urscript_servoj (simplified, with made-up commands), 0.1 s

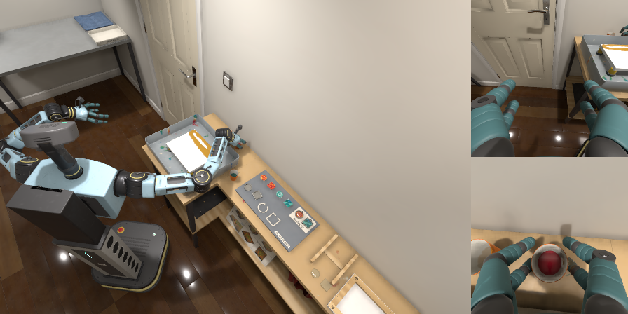R joints 59 77 -56 73 -123 59 -50, 563 -651 51, 50 -42 -76, -64 -77 0, 39, tips 19 -28 131, 19 27 131, -19 29 131, -19 -29 131. L joints 51 63 -32 128 -105 60 -75, 508 137 197, 64 -57 -52, -67 -74 0, 100, tips 19 58 131, 19 -58 131, -19 -58 131, -19 58 131. Torso joints 602. Base. Camera -420 -643 1174, 61 0 -79, 11 -99 8
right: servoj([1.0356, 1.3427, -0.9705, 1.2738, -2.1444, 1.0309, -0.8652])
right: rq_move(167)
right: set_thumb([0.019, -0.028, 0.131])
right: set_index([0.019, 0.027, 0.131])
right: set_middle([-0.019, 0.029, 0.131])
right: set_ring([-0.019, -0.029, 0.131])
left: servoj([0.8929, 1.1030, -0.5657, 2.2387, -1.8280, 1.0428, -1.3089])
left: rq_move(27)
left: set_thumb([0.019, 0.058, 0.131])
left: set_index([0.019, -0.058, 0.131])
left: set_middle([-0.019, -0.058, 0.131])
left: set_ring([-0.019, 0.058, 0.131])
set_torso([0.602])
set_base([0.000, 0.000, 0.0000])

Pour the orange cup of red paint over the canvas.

right: rq_move(230)
right: set_thumb([0.019, -0.016, 0.127])
right: set_index([0.019, 0.008, 0.125])
right: set_middle([-0.019, 0.009, 0.125])
right: set_ring([-0.019, -0.009, 0.125])
set_base([0.000, 0.000, 0.0004])
